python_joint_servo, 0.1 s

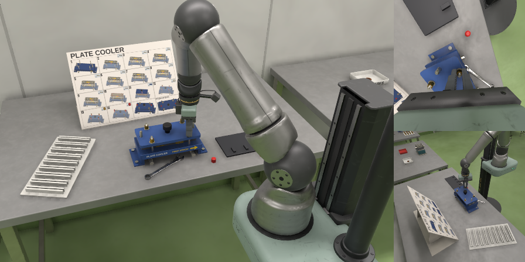R joints 49 39 -38 112 37 41 91, 129 -468 104, 0 0 -100, 35 94 0, 12. Torso joints 573. Camera 461 558 856, -27 -77 -57, -95 32 2
arm.servo_j([0.859, 0.688, -0.666, 1.954, 0.637, 0.722, 1.588])
arm.gripper.move(0.012)
torso.move(0.573)

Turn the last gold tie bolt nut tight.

arm.servo_j([0.771, 0.740, -0.788, 1.953, 0.750, 0.773, 2.009])
arm.gripper.move(0.000)
